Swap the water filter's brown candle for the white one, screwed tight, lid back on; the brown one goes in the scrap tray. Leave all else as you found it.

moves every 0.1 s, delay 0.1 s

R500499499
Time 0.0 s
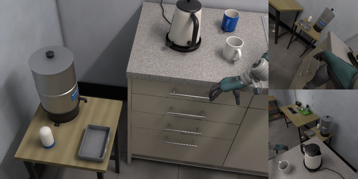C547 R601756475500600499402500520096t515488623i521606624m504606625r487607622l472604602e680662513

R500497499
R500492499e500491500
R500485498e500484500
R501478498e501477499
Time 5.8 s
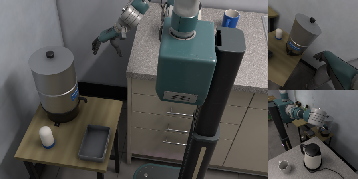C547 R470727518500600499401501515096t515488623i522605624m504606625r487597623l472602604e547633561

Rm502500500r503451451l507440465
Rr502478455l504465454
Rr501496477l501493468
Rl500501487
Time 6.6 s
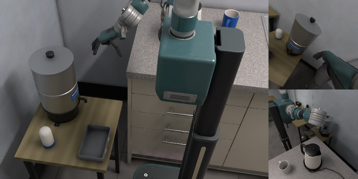C547 R470727519500600499401501516096t515488623i523606624m506606625r490540566l479539560e547633561

R499498502499504501500l500500499e505502500
R499498503499505501500
R498498503499506501500e507505502
R497497504499507501500e506508501
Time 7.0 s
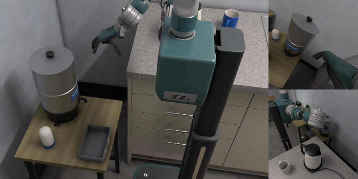C547 R469726520499600497403500522096t515488623i523606624m506606625r490540566l479539559e549635561

R497497504498508501500e507509501
R497497504497509501500e508510501
R496497504497510502500e507513501
R495497504496510502500e507513501
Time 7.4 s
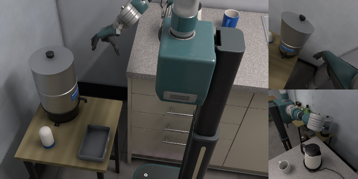C547 R467725522496600493407499536096t515488623i523606624m506606625r490540566l479539559e552640562

R495497503496510501500e505515501
R494497501496511500500e503515503
R494496499495511500500e501516502
R493496498495510500500e500516502
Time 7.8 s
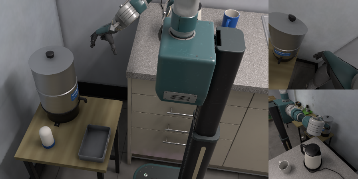C547 R465724523495599488413501549096t515488623i523606624m506606625r490540566l479539559e553647563

R492496497495510501500e496516501
R492496495495509500500e495516502
R491495493495508499500e491515502
R491494492496508499500e488514502
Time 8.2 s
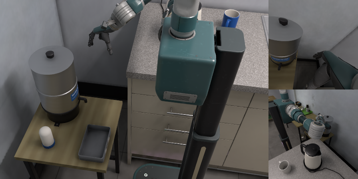C547 R461722522493598481420505559096t515488623i523606624m506606625r490540566l479539559e550654564

R491494491496507499500
R490492490496506498500
R490491490497506498500e483510502
R491489490499505498500e481507501
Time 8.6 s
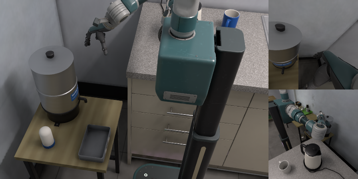C547 R457719518493597477426511567096t515488623i523606624m506606625r490540566l479539559e544660564

R492488490500505498500
R492487490500504498500e481502501
R493487492501504497500
R494485494502503497500e481492500
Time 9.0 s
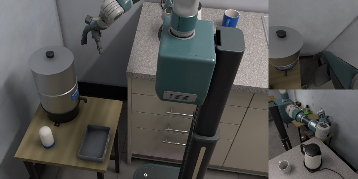C547 R453714515495597478431513571096t515488623i523606624m506606625r490540566l479539559e535662564

R495484495503503498500
R496482497504504498500
R497483498504504498500
R497483499505504498500
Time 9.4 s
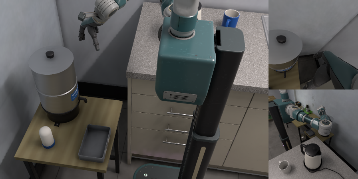C547 R451708514497598483435512575096t515488623i523606624m506606625r490540566l479539559e527660564

R498483500505503498500
R500483501505503498500
R500483502505504499500
R501484503506504499500
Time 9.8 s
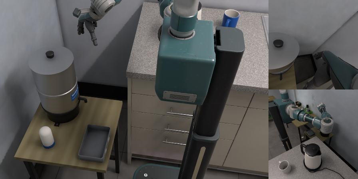C547 R451701516499599490440508579096t515488623i523606624m506606625r490540566l479539559e521659563

R501486503505503499500
R501487503505503500500
R502489502504503500500
R502490502503502500500
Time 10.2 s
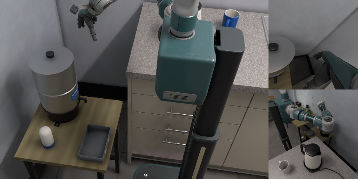C547 R451695518499600497444502583096t515488623i523606624m506606625r490540566l479539559e518657562

R502492501503502499500
R502494501
R501497500501501500500
hold
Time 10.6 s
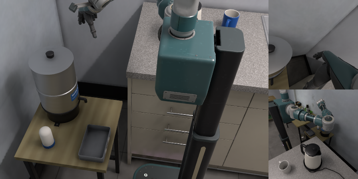C547 R451693519500600499445500584096t515488623i523606624m506606625r490540566l479539559e517657562

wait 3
R501499498
hold
R501499497
Re512442498
Re513434497
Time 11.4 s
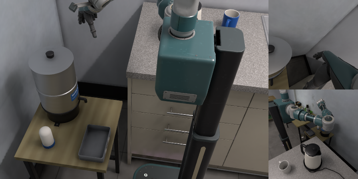C547 R451693518500600499445500584096t515488623i523606624m506606625r490540566l479539559e516654562

hold
R503499503t500502501i500495501m500498500
R495499497500502500500t500507501i500489501m500492500
R482500488500503500500t500511501i500486501m500488500
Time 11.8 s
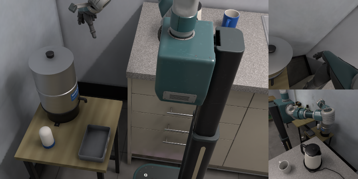C547 R451693518500600500446500584096t515489623i523602625m506605625r490540566l479539559e517639560

R468500478500504500500t500512501i501488500m500488500
R460500472500505500500t500512500i501489500m500488500
R456501469501506500500t500512500i500489500m500488500e449487471
R456500469500506500500t500512500i500496500m500488500e452488467
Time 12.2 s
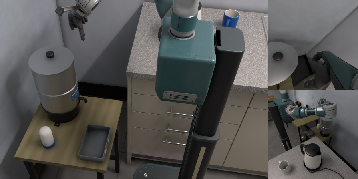C547 R437693510500600500451500587067t515505625i524585626m506589625r490540566l479539559e497634550

R456500470500506500500t500505500i500495500m500495500e455493465
R458500471500506501500t500503500m500496500e460496465
R465500475500505501500t500503500
R474500480500503501500t500508499i499496499m500495499r500501499
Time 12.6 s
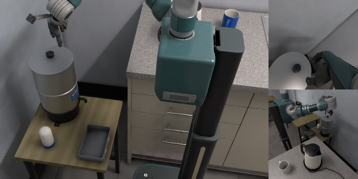C547 R418694498500600500459500591052t515513625i524579626m506580625r490540566l479539559e480631536

R486500489t500501500i500499500m500499500r500501500
R496499496t500499500i500501500
Rt500498500r500500501
hold
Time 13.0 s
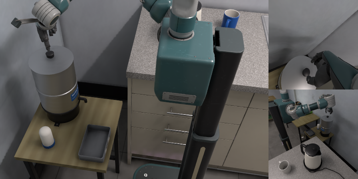C547 R412694494500600500460500592048t515515624i524578625m506578625r490541566l479539559e477631533

R501501498
R502508499i500499500
R504516499
R505523500
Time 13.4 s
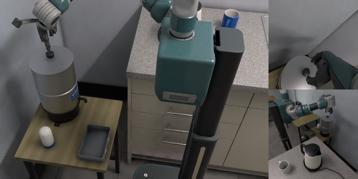C547 R413696494500600500460500592048t515515624i524578625m506578625r490540566l479539559e476633533

R504525499
R503522499
R502516498
R501508499
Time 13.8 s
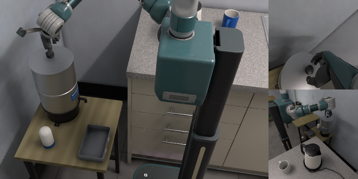C547 R414706494500600500460500592047t515515624i524578625m506578625r490540566l479539559e475638534

hold
hold
hold
Rt500505500i500495500m500495500
Rt500510500i500489500m500489500
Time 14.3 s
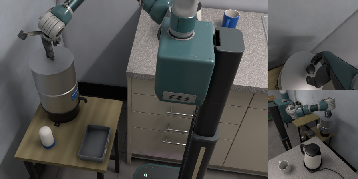C547 R414707494500600500460500592045t515516624i524576625m506577625r490540566l479539559e475638534

Rt500511500i500488500m500488500
Rt500510500m500489500
Rt500502500i500500499m500495500
Rt500503499i499496499m500499499
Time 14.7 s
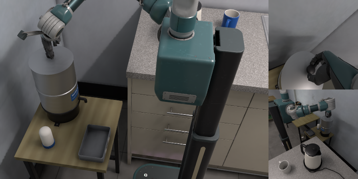C547 R414707495500600500460500592028t515524625i524568625m506566626r490540566l479539559e475638534

Rt501511497i499492498m500496497r500500497l500501498
Rt502519494i499489497m500492496l501500497
R501496498t502521494i499489497m500491496r500500497l501500497
R502488498i498488497m500490497r500500497l501501497e501492498
R508480498r500500497l501500498
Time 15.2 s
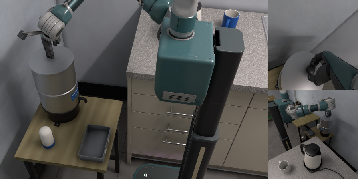C547 R414704494500600500460500592025t515525624i524567625m506565625r490540562l479540555e475637533

R521474497r500500497l500500498
R536476497500501498500t502521494r500500497l500500498
R549486496501501496500e515489511
R556495494502500494500r500501497l500501498e515483508
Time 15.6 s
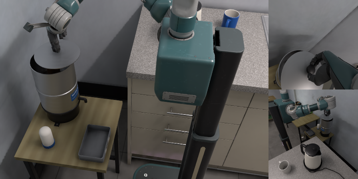C547 R427697493502600500461501592025t515525624i524566625m506565625r490540559l479540553e481632537

R559500493502500493500e515482507
R559500493501500494500e515479503
R560500494501500494500r499501499l500501499e515482504
R557505494501500495500e509493503
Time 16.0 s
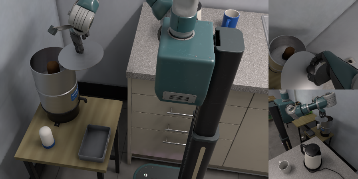C547 R452697491510599502461502592025t515525624i524566625m506565625r490541557l479541551e487623539

R550519495501500495500e500505502
R537535496r500502499l500501500e490515499
R522549497500500497500e482525496
R512556498e478534493
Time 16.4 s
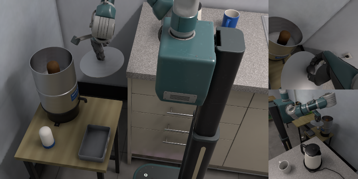C547 R468710490514599503461503592025t515525624i524566625m506565625r490543556l478542551e483629538

R509558498500500500500e479543495
R509558499500501503500
R509558499500501504500
R508558499499500505500e493555499
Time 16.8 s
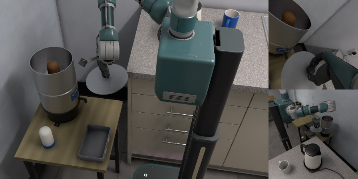C547 R471738490511599503461502592025t515525624i524566625m506565625r490543556l478542551e475647535

R508558499499499504500
R507558500499500504500e514569509
R504557500499500505500e523570511
R504558501499500505500e529566509
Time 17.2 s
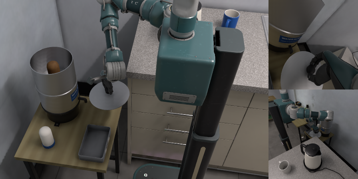C547 R473760490506600501461502592025t515525624i524566625m506565625r490543556l478542551e478675537

R502557500499500505500e528556504
R501552500500500504500e529549502
R500543500500500503500e527539500
R500532501e522528500
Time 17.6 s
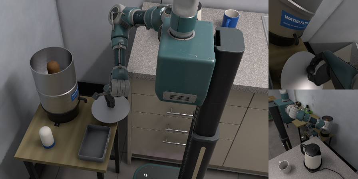C547 R473782489501600500461500592025t515525624i524566625m506565625r490543556l478542551e489696537

R500521500e515518500
R500512500
R500505499
hold
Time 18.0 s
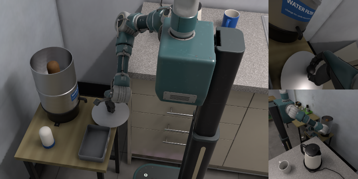C547 R473788490500600500461500592025t515525624i524566625m506565625r490543556l478542551e493701537

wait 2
Rt501512497i499494498m500495498
R502502500t500501500i500499500m500499500
R502501500t500499500i500501500m500501500
R502499499t500499500i500502500m500502500
